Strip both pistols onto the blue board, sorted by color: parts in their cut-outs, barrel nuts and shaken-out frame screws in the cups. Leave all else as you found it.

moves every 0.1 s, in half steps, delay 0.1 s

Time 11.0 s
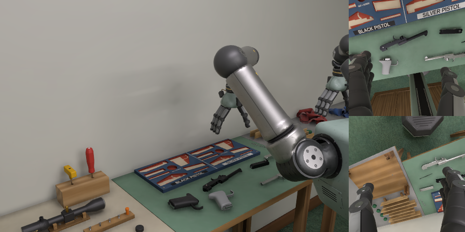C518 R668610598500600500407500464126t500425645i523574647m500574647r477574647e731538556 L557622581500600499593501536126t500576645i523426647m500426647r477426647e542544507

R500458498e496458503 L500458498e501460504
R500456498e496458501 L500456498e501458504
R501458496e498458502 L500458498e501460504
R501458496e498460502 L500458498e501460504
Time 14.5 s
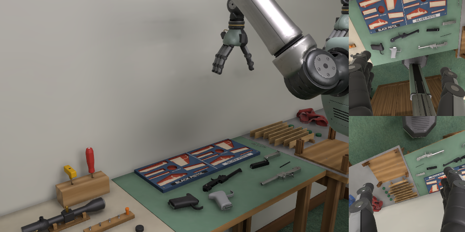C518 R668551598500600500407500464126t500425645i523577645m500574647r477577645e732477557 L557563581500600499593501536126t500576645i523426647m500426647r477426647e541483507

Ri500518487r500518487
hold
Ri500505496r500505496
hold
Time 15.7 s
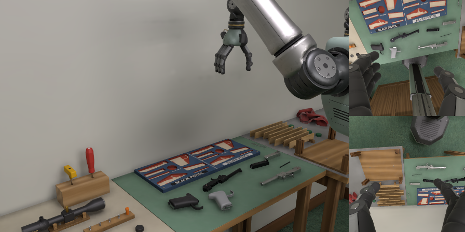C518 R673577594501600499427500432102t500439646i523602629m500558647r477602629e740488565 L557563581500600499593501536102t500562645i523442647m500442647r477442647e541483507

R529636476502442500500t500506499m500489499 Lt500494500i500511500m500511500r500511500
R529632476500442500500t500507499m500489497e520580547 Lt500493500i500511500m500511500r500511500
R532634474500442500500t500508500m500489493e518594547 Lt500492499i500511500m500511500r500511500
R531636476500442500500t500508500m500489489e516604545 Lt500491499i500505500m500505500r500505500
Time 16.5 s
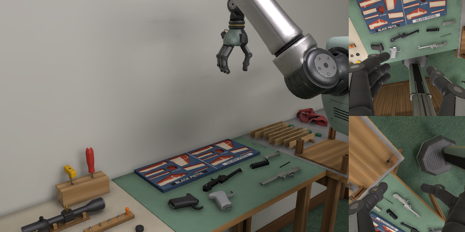C518 R685633584500600500502500400061t500453644i523602629m500532633r477602629e749527585 L557563581499600499593501536069t500547645i523460647m500460647r477460647e541483507

R529620478500446500500t500510487m500490499e522610499 Lt500501500i500501500m500501500r500501500
R528588488502460500500t500510489m500494499e530588488 Lt500497500
R523554493502476500500t500509493m500495500e524554485 L503498496t500498500i500497500m500497500r500497500
R511522495500490500500t500507497m500495500e513526492
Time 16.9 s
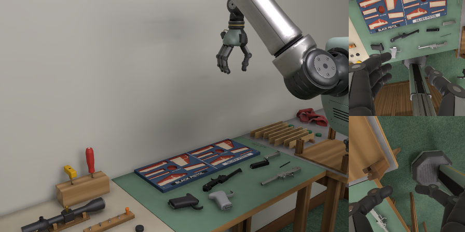C518 R690658580500600500538500407038t500466631i523602629m500521631r477602629e752547585 L557563581500600499593501536063t500543645i523463647m500463647r477463647e541483507

R503506496t500506500e502510498
Rt500506501e497498504
Rt500506501
hold
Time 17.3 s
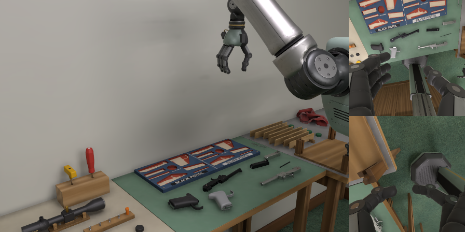C518 R692661580500600500542500409025t500474629i523602629m500517630r477602629e754550584 L557563581499600499593501536063t500541645i523461646m500461646r477461646e541483507

Rt500505500
Rt500505500
L501498494
R499496496t500502498i500499501m500495498r500499501 L499496492
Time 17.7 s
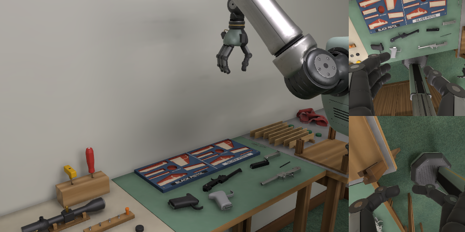C518 R692661580500600500542500409020t500479629i523602629m500516630r477602629e754550584 L557563581499600499593501536063t500541645i523461646m500461646r477461646e541483507

Rt500501499i500501500m500500501r500501500
Rt500501499i500500501m500497499r500500501
Rt500501501m500502501
Ri500499501r500499501 L500500498
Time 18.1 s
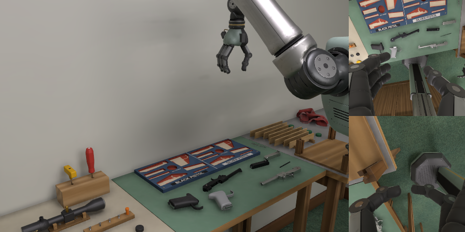C518 R691661580500600500542500409016t500481628i523603629m500514630r477603629e754550584 L557563580499600499593501536063t500541645i523461646m500461646r477461646e541483507

B502500502
Ri500501499r500501499 B508502508
Rm500501500 B519505518
B530507529
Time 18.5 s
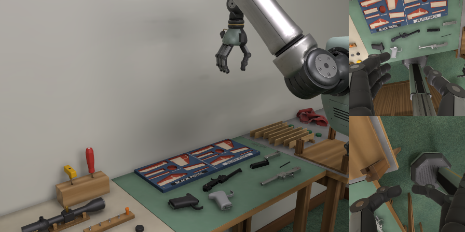C518 R689661582500600500543500410017t500482629i523601630m500516631r477601630e752550586 L555563580499600499593501537063t500541645i523461646m500461646r477461646e540483507

B539509538
Ri500502498r500502498 B545512544
B549513548
B548513548
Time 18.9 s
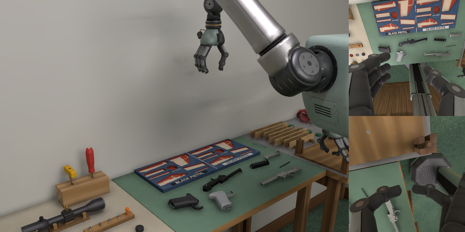C518 R669661598500600500552500414017t500482629i523601631m500516631r477601631e730550610 L536563583499600499589501546063t500541645i523461646m500461646r477461646e528483508

B546512546
B539511539
B532508533
B523506524
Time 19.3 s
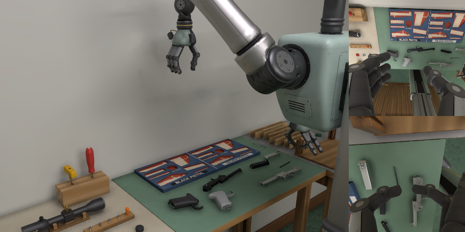C518 R637661617500600500564500423017t500482629i523601631m500517631r477601631e699550635 L507564583500600499581501559063t500541645i523461646m500461646r477461646e513483507

B512503512
hold
hold
hold
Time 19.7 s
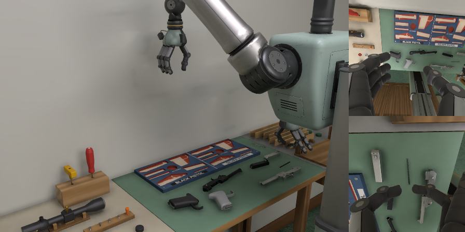C518 R630661620500600500566500425017t500482629i523601631m500517631r477601631e688550643 L501563581500600499579501562063t500541645i523461646m500461646r477461646e508483505

hold
hold
hold
hold
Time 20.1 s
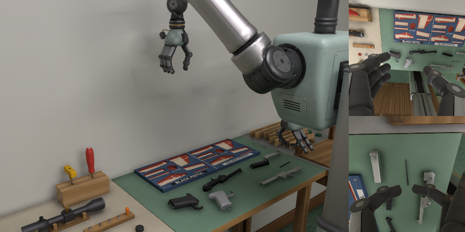C518 R630661620500600500566500425017t500482629i523601631m500517631r477601631e688550643 L502563581500600499579501562063t500541645i523461646m500461646r477461646e508483506

hold
hold
hold
R500510498
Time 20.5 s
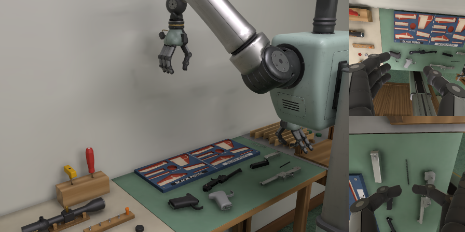C518 R630661620500600500566500425017t500482629i523601631m500517631r477601631e688550643 L502563581500600499579501562063t500541645i523461646m500461646r477461646e508483506

R498524500e496520501
R498546502e494538499
R500558502e490538501
R502550498
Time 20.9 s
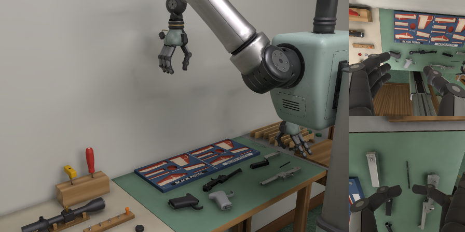C518 R630668621500600500566500425017t500482629i523601631m500517631r477601631e688554643 L502563582500600499579501562063t500541645i523461646m500461646r477461646e508483506

R500532498
R500514498
R500502498
R501498496500498500500
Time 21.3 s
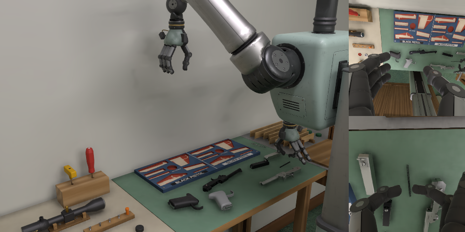C518 R630674621500600500566500425017t500482629i523601631m500517631r477601631e686558643 L502563581500600499579501562063t500541645i523461646m500461646r477461646e508483506

hold
hold
R502490500
R506484501
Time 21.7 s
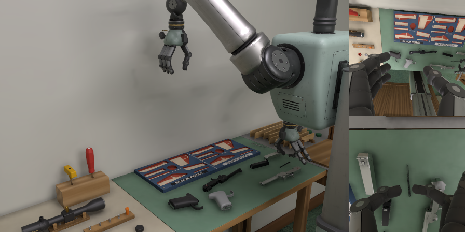C518 R630674621500600500567500426017t500482629i523601631m500517631r477601631e686558643 L502563581500600499579501562063t500541645i523461646m500461646r477461646e508483506

R518488504
R525496509500502500500
R521506507e526508489
R512512504e515516492
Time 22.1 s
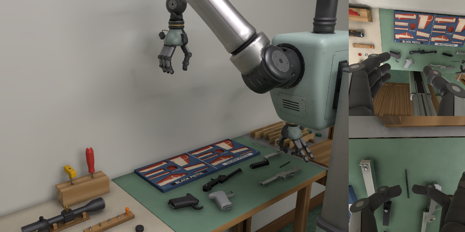C518 R634673622500600500566500425017t500482629i523601631m500517631r477601631e690557641 L502563581500600499579501562063t500541645i523461646m500461646r477461646e508483506

R504510501
hold
hold
hold
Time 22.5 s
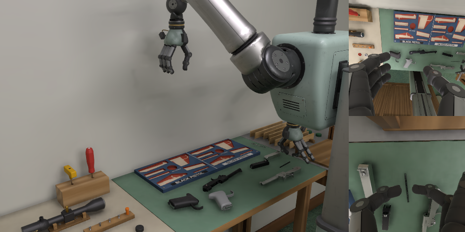C518 R635675623500600500566500425017t500482629i523601631m500517631r477601631e692559640 L502563582500600499579501562063t500541645i523461646m500461646r477461646e508483506

hold
R503500496
R502504498500498500500
R502506498
R500506498
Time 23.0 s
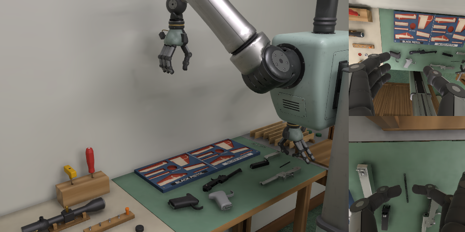C518 R635675623500600500567500426017t500482629i523601631m500517631r477601631e692559640 L502563581500600499579501562063t500541645i523461646m500461646r477461646e508483506

R500506498
R500508498
R500508498
R500508498
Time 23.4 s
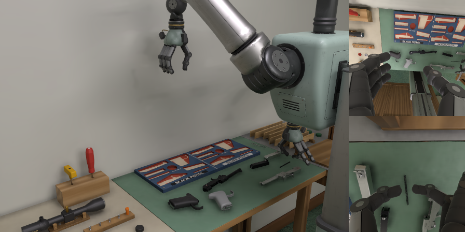C518 R635677623500600500567500426017t500482629i523601631m500517631r477601631e692560640 L502563581500600499579501562063t500541645i523461646m500461646r477461646e508483506

R500508498
R500508498
R500508498
R500510498
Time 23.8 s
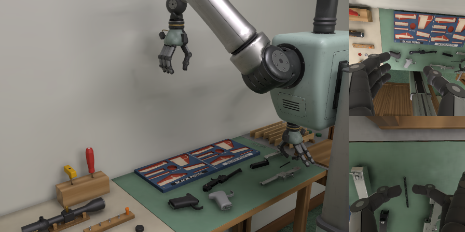C518 R635679623500600500567500426017t500482629i523601631m500517631r477601631e691561640 L502563581500600499579501562063t500541645i523461646m500461646r477461646e508483506

R500510498
R500508498
R500508498
R500508498
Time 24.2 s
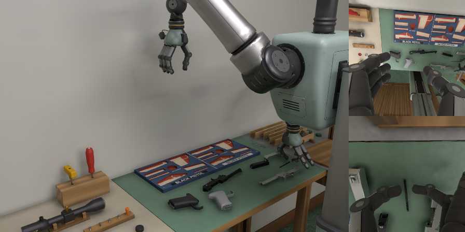C518 R635681623500600500567500426017t500482629i523601631m500517631r477601631e690562641 L502563581500600499579501562063t500541645i523461646m500461646r477461646e508483506

R500508498
R500508498
R500510498
R501508496
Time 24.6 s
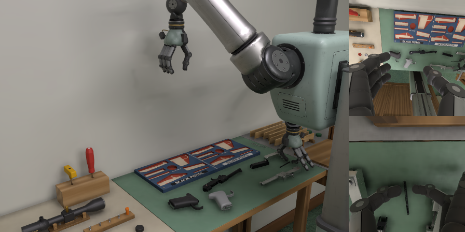C518 R635684623500600500567500426017t500482629i523601631m500517631r477601631e690563641 L502563581500600499579501562063t500541645i523461646m500461646r477461646e508483506

R501504496
R500498498
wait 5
Ri500502498r500502498
Rt500504500m500496500
R500500498t500505500m500495500
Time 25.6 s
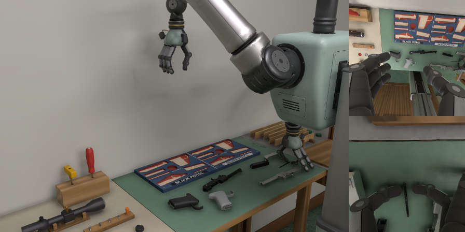C518 R635685623500600500567500426017t500482629i523601631m500516631r477601631e689564641 L502563581500600499579501562063t500541645i523461646m500461646r477461646e508483506

Rm500495500
Rt500504500m500495500
Rt500503500m500495500
Rt500503500m500495500
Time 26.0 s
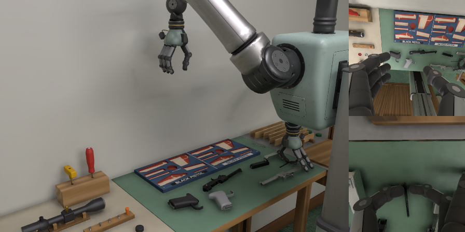C518 R635685623500600500567500426007t500487629i523600631m500511631r477600631e689564641 L502563581500600499579501562063t500541645i523461646m500461646r477461646e508483506

Rt500504500m500495500
Rt500504500m500495500
Rt500504500
Rt500501498i500502498m500496497r500502498
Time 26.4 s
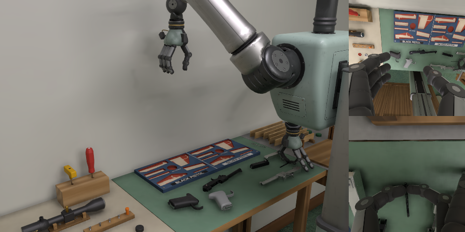C518 R635685623500600500567500426000t500489629i523600631m500507631r477600631e689564641 L502563581500600499579501562063t500541645i523461646m500461646r477461646e508483506

Rt500502498i500499500m500495496r500499500
Ri500499501r500499501
R500496498t500503498i500499501m500494497r500499501
R500492498i500499501r500499501
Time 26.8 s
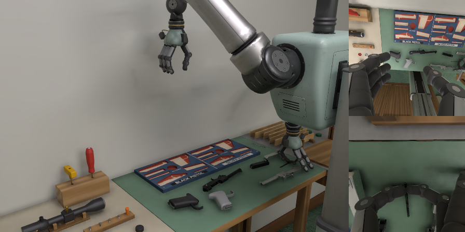C518 R635685623501600500567499426000t500489629i523598633m500506630r477599633e689564641 L502563581500600499579501562063t500541645i523461646m500461646r477461646e508483506

R500486498
R498480498t500505498i500498502m500493496r500498502
R498476498t500505497i500497502m500492495r500497502
R500474498
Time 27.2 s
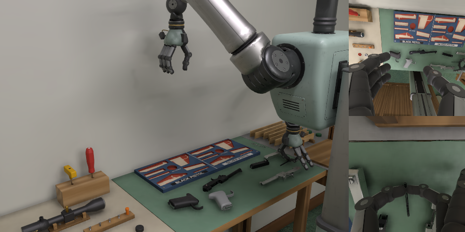C518 R635682623500600500567500426000t500489629i523597634m500506631r477597634e690563640 L502563581500600499579501562063t500541645i523461646m500461646r477461646e508483506

R500478498t500506496i500498502m500490494r500497502
Rt500507496i500495503m500489493r500495504
Ri500494504m500488493r500493504
hold
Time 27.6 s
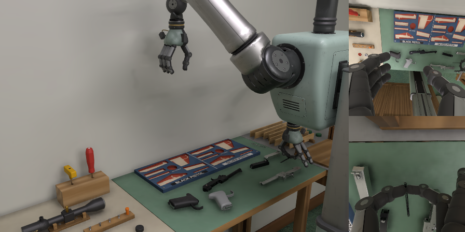C518 R635678623500600500567500426000t500489629i523594636m500506631r477594636e692561640 L502563581500600499579501562063t500541645i523461646m500461646r477461646e508483506

Rt500508495i500494504m500487492r500498501
R500494498t500509494i500494503m500486490r500495503 L501508492500496500500
R500484498i500495503r500493504 L502522484500492500500
R491470495i500496502m500485490r500493504 L502554472500480500500
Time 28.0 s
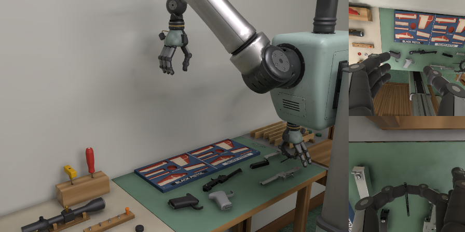C518 R635678623500600500567500426000t500489629i523585642m500506631r477587641e692561640 L502565581500600499577501563063t500541645i523461646m500461646r477461646e507483506

R473454492i500495502r500495503 L502590456500466500500
R437454488500500498500r500496502 L501612444502458500500
R398462480499502494500e380496539 L502622440502454498500e446562467
R372474475497504492500i500497501e344500536 L502624440500454498500e453560472
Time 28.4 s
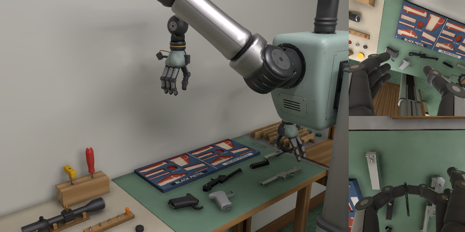C518 R626669621501600500567499426000t500489629i523580644m500506631r477580644e687559642 L503585572499600499559501581063t500541645i523461646m500461646r477461646e497493500

R362482476497504492500e336504521 L502626440500454500500e451576477
R360488474497504494500e340508503 L506624440500452500500e449590477
R363490472497504494500e348510488 L508620441502452500500e453596474
R365494470497504494500e352508474 L508622441502454500500e461596475
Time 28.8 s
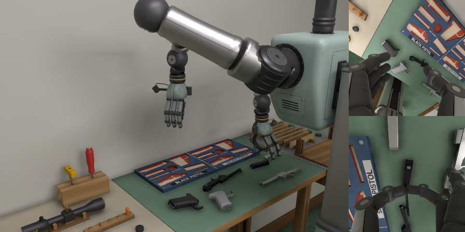C518 R596666617507600497565493424000t500489629i523578645m500506631r477579645e653560647 L503612559500600499527501596063t500541645i523461646m500461646r477461646e486509494

R367498470497502494500e350492460 L508622441500454500500e469596476
R363502472497502496500e352488446 L508624441500454500500e474604470
R366506474497504496500e362496431 L505620444500454500500e482604465
R372512473497504494500e372508419 L505616444500456500500e488598466
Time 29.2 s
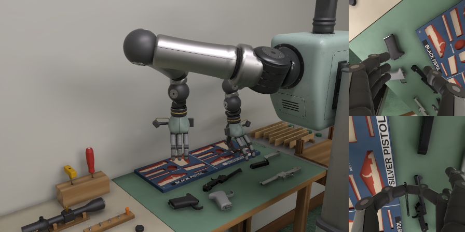C518 R566667611512599494562488423000t500489629i523578645m500506631r477579645e621559639 L504640546501600500492500600063t500541645i523461646m500461646r477461646e479531488

R382516476497502496500 L505604450502460502500e496576471
R398524480499502496500 L506588456502466502500
R427536486500502498500 L506558471500478500500e503548478
R453540490500502500500 L506536483500486500500
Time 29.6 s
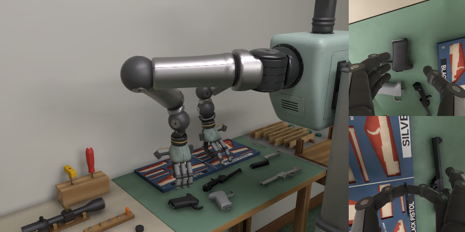C518 R541671606517598492560483422000t500489629i523578645m500506631r477579645e595562620 L505661536500600500465500594063t500541645i523461646m500461646r477461646e478548481

R482530500 L505514493
R498518502
R506508503
hold
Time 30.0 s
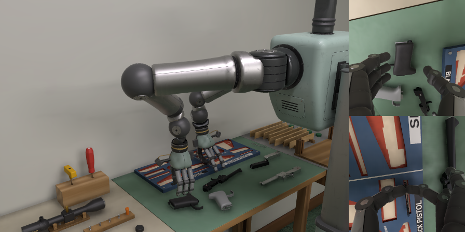C518 R537678606517598492560483422000t500489629i523578645m500506631r477579645e588568609 L505664535500600500461500592063t500541645i523461646m500461646r477461646e478552479

hold
hold
hold
hold
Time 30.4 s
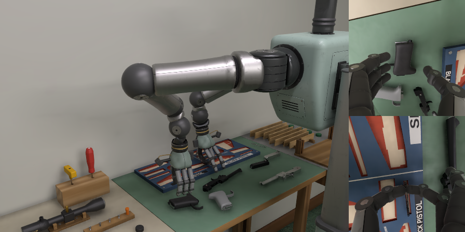C518 R537678606517598492560483422000t500489629i523578645m500506631r477579645e588569609 L505664535500600500461500592063t500541645i523461646m500461646r477461646e478552479

R506498503 L504496503
R508498503 L505496505
L504498503
hold
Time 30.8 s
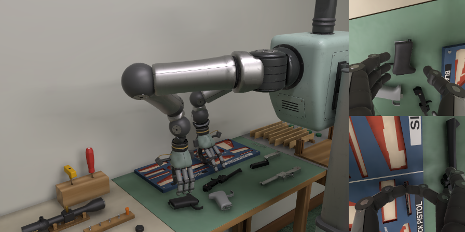C518 R537678606517598492560483422000t500489629i523578645m500506631r477579645e589568610 L505664535500600500461500592063t500541645i523461646m500461646r477461646e478552479

hold
R501502492
R498506488500498500500
R499512490
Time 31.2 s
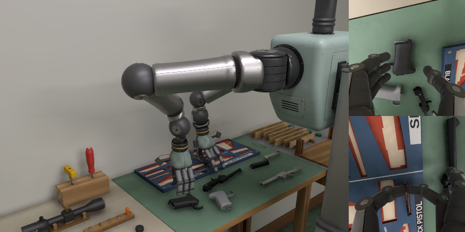C518 R537678605517598492560483422000t500489629i523578645m500506631r477579645e588569610 L505664535500600500461500592063t500541645i523461646m500461646r477461646e478552479

R503514494
R504510499
hold
R503498496
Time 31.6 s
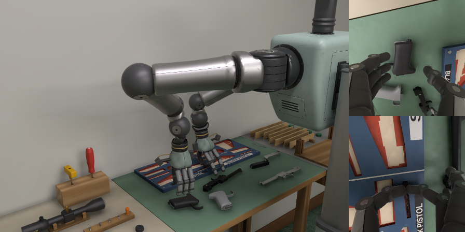C518 R536681605517598492561483422000t500489629i523578645m500506631r477579645e587571607 L505664535500600500461500592063t500541645i523461646m500461646r477461646e478552479

R499498494
hold
hold
hold
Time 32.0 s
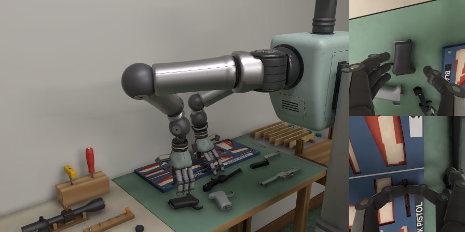C518 R535681604517598492561483422000t500489629i523578645m500506631r477579645e587571606 L505664535500600500461500592063t500541645i523461646m500461646r477461646e478552479

hold
Rt500505497m500492495r500499500
R504496501t500500501m500499500r500501500
R504494501t500499500m500501500r500501500
R504494499r500501500
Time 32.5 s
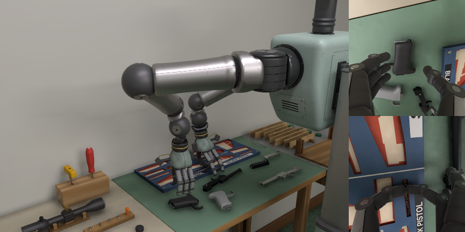C518 R535681604517598492561483422000t500489630i523578645m500506631r477579645e587571606 L505664535500600500461500592063t500541645i523461646m500461646r477461646e478552479

R504494499t500498500i500503499m500503500r500502499
R504492499t500495500i500512494m500507500r500511493
R504484501t500493500i500518490m500509500r500513492
R504474501t500495500i500516490r500513492
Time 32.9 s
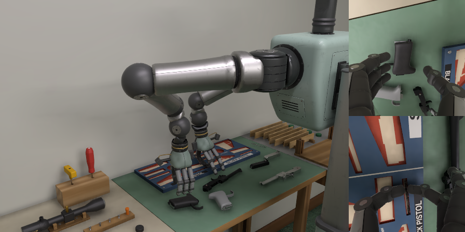C518 R536679604517598492561483422005t500487630i523584642m500510631r477585642e587570606 L505664535500600500461500592063t500541645i523461646m500461646r477461646e478552479

R504462499i500514490r500513491
R504456499i500509493r500511492
R504464501
R504478499i500503497
